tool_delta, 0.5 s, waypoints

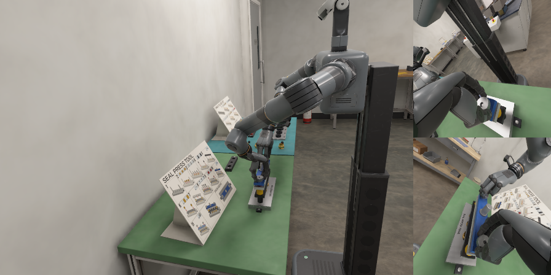R 251 573 1260, 1 100 1, -59 1 -80, 24, tips 14 28 123, 25 65 124, 6 73 124, -14 43 56. L 177 573 1060, 0 100 1, -87 0 -50, 26, tips 19 -25 123, 25 -67 124, 6 -68 125, -14 -43 56. Base. Camera 721, -3 33 94, 100 10 0

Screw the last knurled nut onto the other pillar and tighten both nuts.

R499499501500500505481t506522493i499489496m500483493r500500500 L498500500500500500485t493473490i500513497m500515494r500500500 B500500500
